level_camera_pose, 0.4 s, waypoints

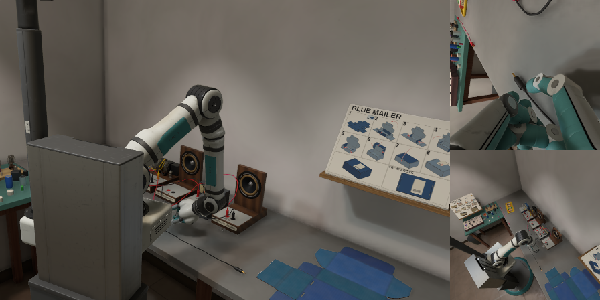R -158 733 1304, -68 57 45, 6 66 -74, 27, tips 0 24 109, 15 -5 146, -16 -18 82, -10 13 147, -15 -5 147. Base. Camera 787, 3 30 95, 100 -9 0
R461683576432557545506566426027t500500500i500500500m500500500r500500500l500500500 B500500500

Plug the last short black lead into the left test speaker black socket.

R446691575436556553497567426028t500505491i500500499m503502511
